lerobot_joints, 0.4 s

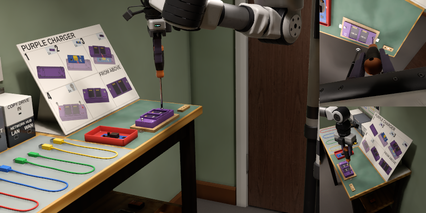R joints -56 102 75 127 71 93 -89, 596 -66 194, 0 -1 -100, 27 -96 1, 32. Torso joints 616. Camera 292 1515 518, 18 -94 -29, -98 -18 -5
{"j1.pos": -56.0, "j2.pos": 102.2, "j3.pos": 75.3, "j4.pos": 127.4, "j5.pos": 71.1, "j6.pos": 93.3, "j7.pos": -89.2, "grip.pos": 29, "t1.pos": 615.6}

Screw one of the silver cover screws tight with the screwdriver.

{"j1.pos": -53.9, "j2.pos": 97.9, "j3.pos": 73.8, "j4.pos": 127.2, "j5.pos": 73.1, "j6.pos": 97.5, "j7.pos": -35.6, "grip.pos": 20, "t1.pos": 615.1}
